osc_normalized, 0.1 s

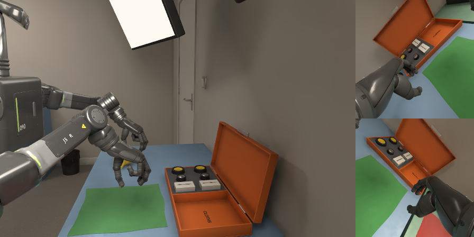R 433 -187 944, 0 0 -100, 97 24 0, 39, tips 15 20 125, 24 75 126, 6 74 126, -10 41 66, -21 39 60. L 428 109 945, 0 0 -100, -98 21 0, 40, tips 15 -20 124, 24 -74 125, 6 -75 125, -10 -40 66, -21 -39 59. Base. Camera 478 -867 1267, 14 97 -19, 99 -14 0

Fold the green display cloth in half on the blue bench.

[-0.052, 0.024, -0.126, 0.000, -0.007, -0.064, 0.17, 0.000, 0.000, 0.000, 0.000, 0.000, 0.000, 0.000, 0.000, 0.000, 0.000, 0.000, 0.000, 0.000, 0.000, 0.000, -0.054, -0.030, -0.128, -0.003, 0.002, 0.084, 0.17, 0.000, 0.000, 0.000, 0.000, 0.000, 0.000, 0.000, 0.000, 0.000, 0.000, 0.000, 0.000, 0.000, 0.000, 0.000, 0.000, 0.000, 0.000]
